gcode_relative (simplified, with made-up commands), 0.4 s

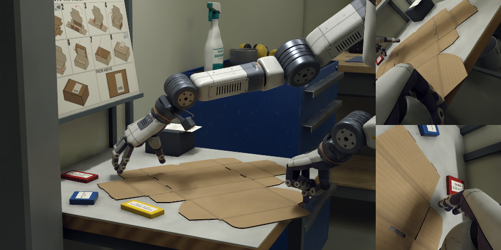R 670 60 35, 22 -34 -92, 69 72 -10, 96, tips 15 -12 123, 21 104 125, 4 106 126, -12 107 122, -28 104 102. L 225 112 24, 12 -7 -99, -86 50 -14, 0, tips 21 -44 80, 17 -48 125, 6 -43 74, -10 -41 66, -22 -39 59. Base. Camera -64 1410 477, 40 -89 -22, -91 -41 1

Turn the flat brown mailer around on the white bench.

T1 G91 G1 X-3.1 Y-0.7 Z-10.8
T2 G91 G1 X2.1 Y0.4 Z-11.0
